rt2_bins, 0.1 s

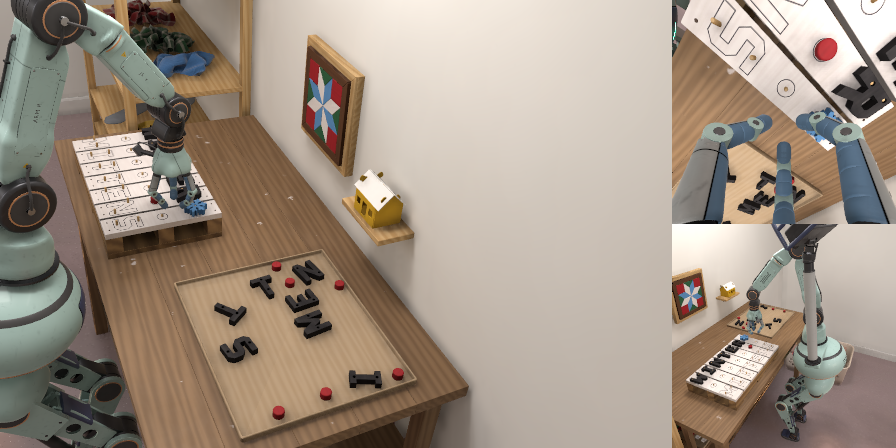R 306 95 139, 0 1 -100, 97 23 0, 32, tips 0 -24 147, 22 12 147, -21 12 146. Base. Camera -41 -1250 1077, 42 70 -58, 88 -46 9

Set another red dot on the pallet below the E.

0 133 107 127 128 128 128 197 128 128 128 128 128 128 128 128 128 128 128 128
